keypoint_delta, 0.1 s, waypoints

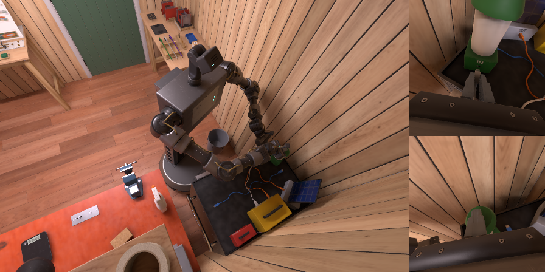R 620 1106 518, 81 52 28, 32 0 -95, 0. L 569 1236 574, 56 62 -55, -70 0 -72, 12. Base. Camera 1280, 8 88 47, 100 -9 0

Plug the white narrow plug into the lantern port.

R505519499492513500494513491 L510505492508500510492500493 B500500500
